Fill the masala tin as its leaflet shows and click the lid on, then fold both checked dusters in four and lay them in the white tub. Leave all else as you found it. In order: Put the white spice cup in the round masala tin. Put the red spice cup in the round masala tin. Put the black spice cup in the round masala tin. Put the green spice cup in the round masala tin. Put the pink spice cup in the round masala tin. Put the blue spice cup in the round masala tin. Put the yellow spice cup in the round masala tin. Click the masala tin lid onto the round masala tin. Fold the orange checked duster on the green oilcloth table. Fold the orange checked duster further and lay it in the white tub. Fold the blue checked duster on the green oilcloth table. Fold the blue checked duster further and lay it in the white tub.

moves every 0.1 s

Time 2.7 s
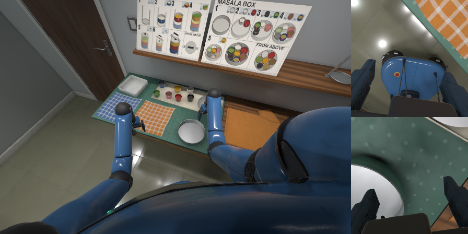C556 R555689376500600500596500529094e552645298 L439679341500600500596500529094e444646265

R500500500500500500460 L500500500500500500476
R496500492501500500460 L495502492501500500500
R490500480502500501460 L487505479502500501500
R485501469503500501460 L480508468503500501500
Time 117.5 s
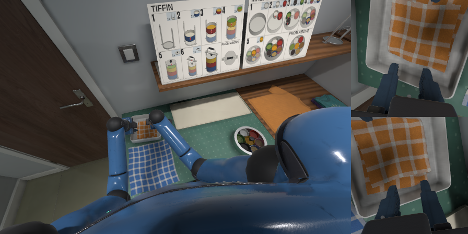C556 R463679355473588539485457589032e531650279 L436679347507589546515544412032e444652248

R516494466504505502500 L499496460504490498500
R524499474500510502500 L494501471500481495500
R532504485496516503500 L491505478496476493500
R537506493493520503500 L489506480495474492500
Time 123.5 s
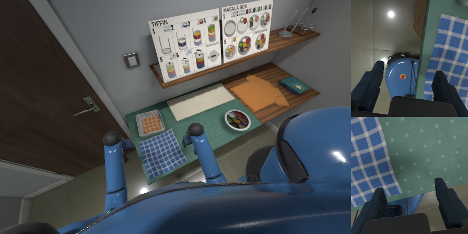C556 R523695327498599511593498537070e555653250 L428695317496599509593500538070e446654234

R465511469497498500500 L537510536498499498500
R465511469496499500500 L537510537497499498500
R465511468496499500500 L536510537497499498500
R464511468496499500500 L536510536498499498500
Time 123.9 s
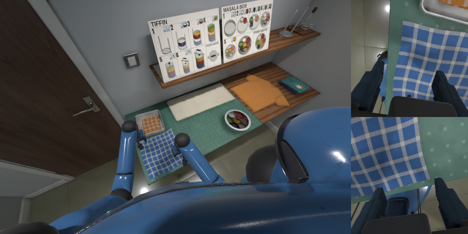C556 R507700312499600506592499539070e559653248 L444700333498600505592500539070e446652248

R463511468496499500500 L535510535498499499500
R463510468496499500500 L535510535498499499500
R466509470496499500500 L534509534498499498500
R473507476497499500500 L528507528498499498500
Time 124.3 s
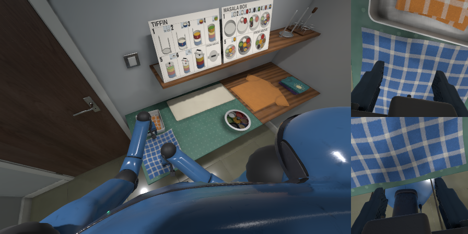C556 R492704299500600501591499540070e559653254 L459704348499600501591500541070e451646266

R481505483498499500500 L519505520499499499500
R489503491 L510502510
hold
L500499500
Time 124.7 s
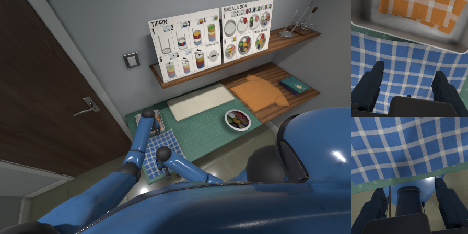C556 R488705296500600500591500541070e557653256 L462705351500600500591500541070e453642272

hold
R501502500 L500502500
R502513501 L501514501
R502526501499499500500 L502527501
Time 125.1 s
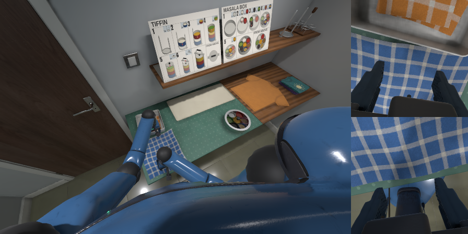C556 R489709296500600500591500541070e557653256 L463709352500600500591500541070e453642273

R503534501 L503534500499499500500
R503535502500499501500 L504535499
R503530501 L503530500
R502522500 L502523500501500499500
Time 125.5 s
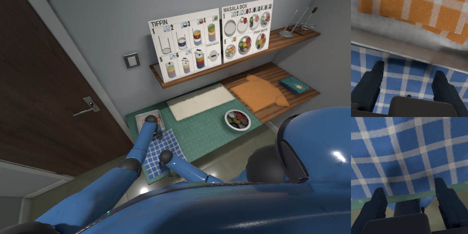C556 R490724296500600499591501542070e557653255 L464724352500600499591501542070e454640277

R501516500 L502516500
R500512500 L501511499
R500506500 L500506499
hold
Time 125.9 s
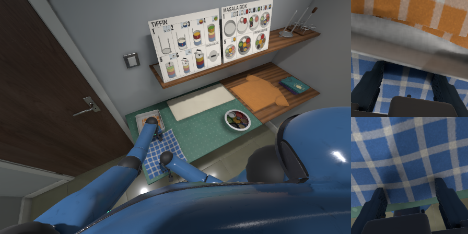C556 R490727297500600500591500542070e557653256 L464728352500600500591500542070e454639279

hold
R501502500500500500490 L500502500500500500490
R501501500500500500490 L500502501500500500490
R502501500499500500490 L501502501500500500490
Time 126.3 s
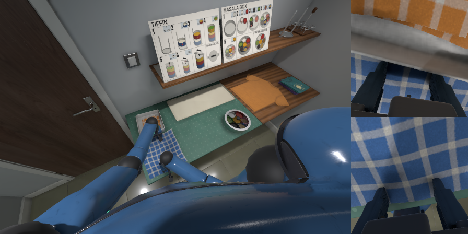C556 R490727297500600500591500542060e557653256 L464728352500600500591500542061e454639279

R502501500499500500490 L501502501499500500490
R502501500500500500490 L501502501499500500490
R501501500500500500490 L501502501500500499490
R502501500500500500490 L501502501500500500490
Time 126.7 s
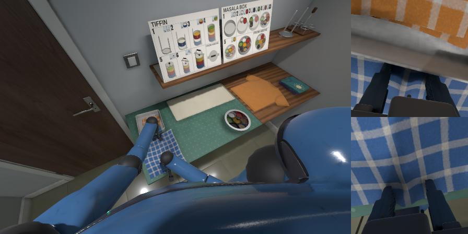C556 R491727297500600500591500542041e557653256 L465728353500600500591500542045e454638280

R502501499499500500490 L501502501500500500490
R502501499499500500490 L501502502500500500490
R502502500500500500490 L501502501500500500490
R502501500500499500490 L501502501500500500490
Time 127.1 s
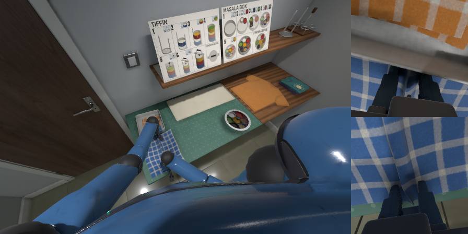C556 R491727297500600500591500542021e558653255 L465728353500600500591500542026e454637281

R502500499500499500490 L500501501500500500490
R501494499499500500490 L500495501500500500490
R501488500499500500492 L500489500500500500490
R500491500500500500495 L500490500500500500492
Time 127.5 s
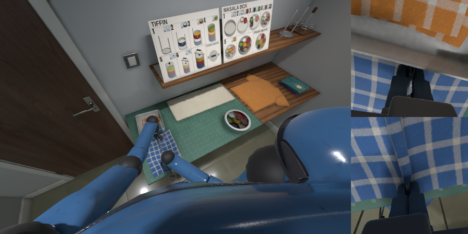C556 R492724297499600499590501543003e559653254 L465725353500600500591500542006e454638279

L500496500500500500494
R500499499
hold
hold
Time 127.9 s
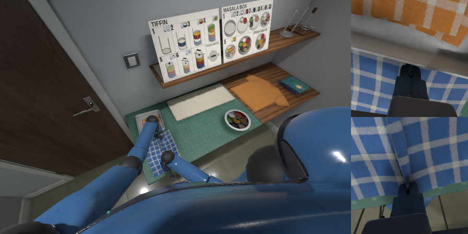C556 R492724297500600499590501543003e559653254 L465724353500600500591500542003e454638279

hold
hold
R500500500 L500500501
hold
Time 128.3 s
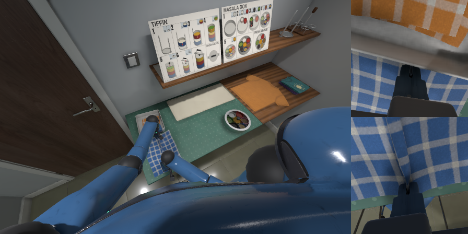C556 R492724297500600499590501543003e559653254 L465724353500600500591500542003e454638279

hold
hold
R512493505 L512493505
R524486510 L524485511
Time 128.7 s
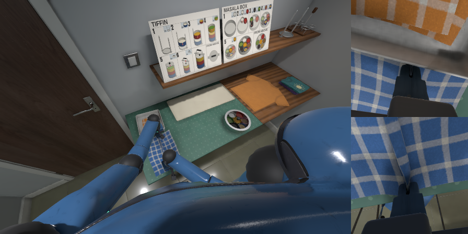C556 R496722298500600499590501543003e560653253 L469722355500600500591500542003e456637280

R530482513 L530481514
R533481514 L532481515
R534481515 L533480515
R532480515 L531479515
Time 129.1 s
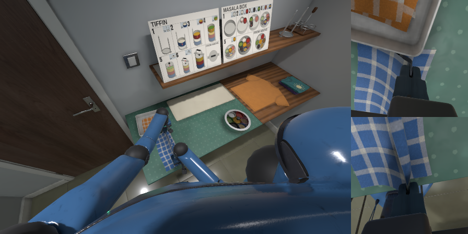C556 R509714305499600499590501543003e563652246 L483714362500600500591500542003e462630288

R527477513 L526475513
R522473510 L521471510
R514469506 L513468506
R506467502 L507467502
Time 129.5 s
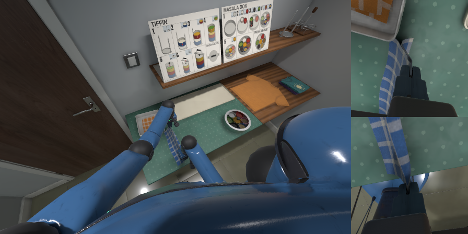C556 R517701308499600499590501543003e562651242 L491701365500600500591500542003e467626291

R502470501 L502471500
R498476500 L498477499
R488489495 L487490495
R478502490 L477503490
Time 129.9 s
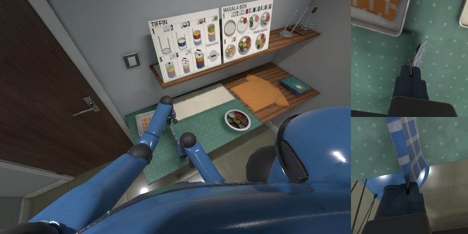C556 R514693307500600500590501543003e561652244 L487693364500600500591500542003e465629288

R473512487 L472512487
R471517487 L472517487
R472521487 L473521487
R474523487 L474524488
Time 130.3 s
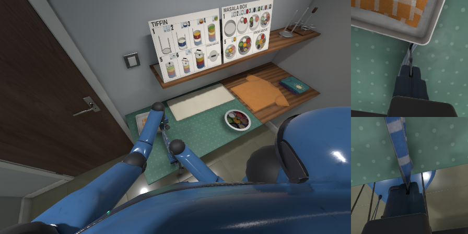C556 R504700302500600500590500543003e562652249 L477700359500600500591500542003e459636281

R475524488 L475525489
R475525489 L475525489
R475526488 L475525488
R475526488 L476526488
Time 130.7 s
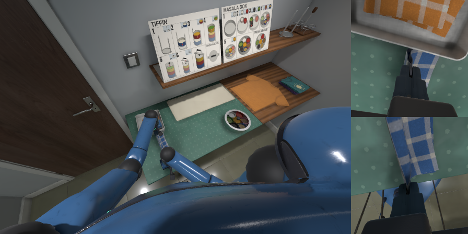C556 R491712296500600500590500543003e559653254 L464713353500600500591500542003e454640276

R475526488 L476526489
R476525489 L477526489
R479522490 L480522491
R483518492500500501533 L483517493500500500533
